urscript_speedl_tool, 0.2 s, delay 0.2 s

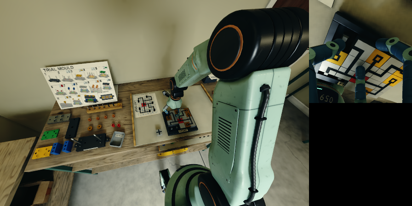R 122 620 386, 1 100 -2, 98 -1 20, 55, tips 0 -35 146, 31 17 147, -31 18 147. Base. Camera 682, 0 80 59, 100 0 0

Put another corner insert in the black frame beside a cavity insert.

speedl(in_tool([0.075, 0.006, -0.049, 0.00, 0.01, -0.13]), a=5)
rq_move(158)
set_thumb([0.000, 0.000, 0.000])
set_index([0.000, 0.000, 0.000])
set_middle([0.000, 0.000, 0.000])
set_base([0.000, 0.000, 0.00])
